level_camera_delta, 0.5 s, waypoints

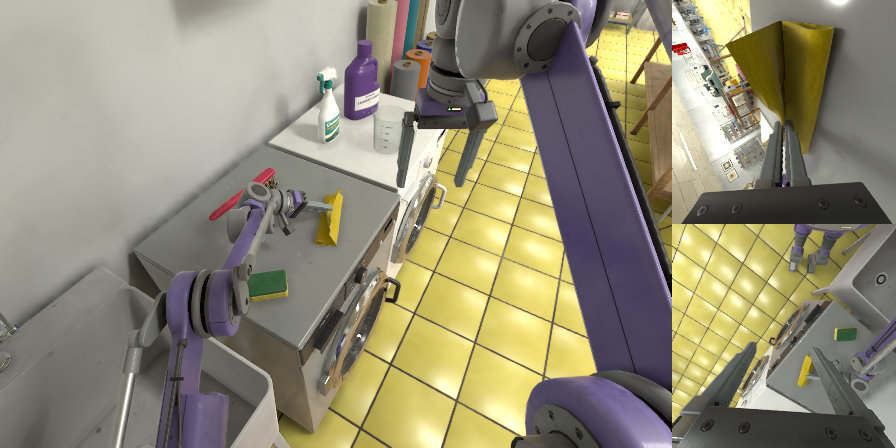R 147 341 416, 0 100 0, -100 0 -2, 80. L -26 722 738, 78 50 38, -56 83 5, 3. Camera 1609, 0 73 68, 100 0 0

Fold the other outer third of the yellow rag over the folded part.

R500500500 L500500500500500499521
